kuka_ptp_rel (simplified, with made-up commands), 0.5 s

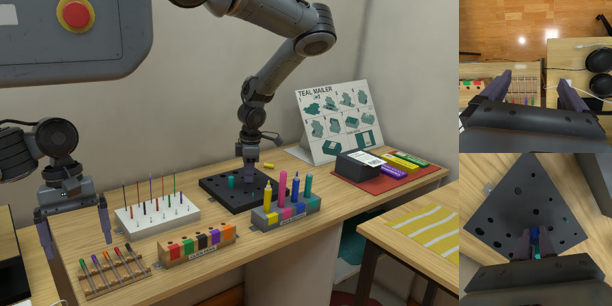R joints 12 74 -53 86 -48 -13 21, 298 -534 65, 1 0 -100, -93 36 -1, 19. L joints -25 21 -68 127 -10 -101 76, -11 -12 170, -24 -6 -97, 4 100 -7, 94. Torso joints 585. Base. Camera -661 -22 624, 83 -38 -40, -41 -91 2

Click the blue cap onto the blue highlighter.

R: PTP_REL {A1 -11.54, A2 22.17, A3 -5.83, A4 15.74, A5 17.16, A6 9.01, A7 5.62}
R: GRIP(0.4)
L: PTP_REL {A1 -0.05, A2 0.07, A3 0.13, A4 0.10, A5 0.02, A6 -0.04, A7 -0.12}
